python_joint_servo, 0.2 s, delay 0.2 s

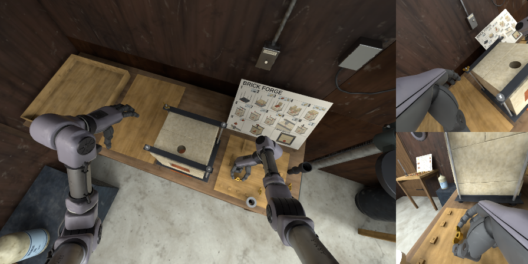R joints 18 7 49 49 -97 -65, 323 -206 27, -66 15 -73, 33 94 -10, 21, tips 13 21 125, 23 70 125, 5 44 69, -11 41 61, -27 38 56. L joints 9 20 131 36 -100 -8, 450 270 361, 0 0 -100, -86 50 0, 96, tips 15 25 117, 27 -118 116, 5 -119 117, -17 -119 114, -42 -113 95. Torso joints 786. Base. Head 0 68. Camera 216 0 934, 37 0 -93, 0 -100 0
right.servo_j([0.316, 0.124, 0.859, 0.851, -1.687, -1.137])
right.gripper.move(0.021)
right.move_thumb(0.013, 0.021, 0.125)
right.move_index(0.023, 0.070, 0.125)
right.move_middle(0.005, 0.044, 0.069)
right.move_ring(-0.011, 0.041, 0.061)
right.move_little(-0.027, 0.038, 0.056)
left.servo_j([0.154, 0.347, 2.294, 0.626, -1.750, -0.135])
left.gripper.move(0.096)
left.move_thumb(0.015, 0.025, 0.117)
left.move_index(0.027, -0.118, 0.116)
left.move_middle(0.005, -0.119, 0.117)
left.move_ring(-0.017, -0.119, 0.114)
left.move_little(-0.042, -0.113, 0.095)
torso.move(0.786)
base.move(0.000, 0.000, 0.000)
head.move(-0.001, 1.195)

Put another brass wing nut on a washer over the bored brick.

right.servo_j([0.338, 0.123, 0.811, 0.850, -1.684, -1.148])
right.gripper.move(0.006)
right.move_thumb(0.015, 0.024, 0.124)
right.move_index(0.023, 0.067, 0.126)
left.move_index(0.028, -0.119, 0.116)
left.move_middle(0.005, -0.120, 0.118)
left.move_little(-0.042, -0.114, 0.094)
